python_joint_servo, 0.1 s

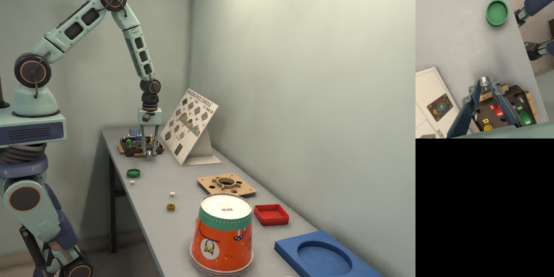R joints 8 40 4 118 -6 21 113, 449 -24 50, 1 1 -100, -93 37 0, 24. Torso joints 416. Base. Camera -149 -1209 543, 58 75 -31, 80 -59 7
arm.servo_j([0.134, 0.704, 0.077, 2.065, -0.103, 0.369, 1.975])
arm.gripper.move(0.024)
torso.move(0.416)
base.move(0.000, 0.000, 0.000)

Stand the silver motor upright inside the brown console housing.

arm.servo_j([0.474, 0.730, 0.299, 2.104, 0.081, 0.305, 1.626])
arm.gripper.move(0.019)
